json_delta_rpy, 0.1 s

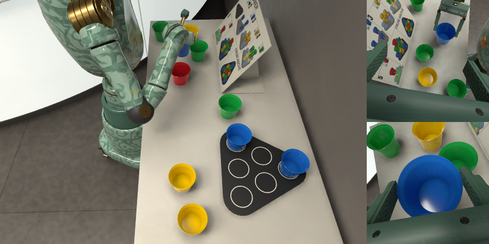R 317 -31 175, 16 73 -66, 98 -21 0, 87. L 389 213 444, 4 -76 -64, -99 5 -11, 110. Base. Camera 249 -931 899, 4 55 -83, 100 -9 -1

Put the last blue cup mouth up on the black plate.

{"right": {"position": {"x": 11.4, "y": -20.5, "z": 5.6}, "rotation": {"roll": 0.0, "pitch": 0.2, "yaw": -2.3}, "grip": 0.74}}
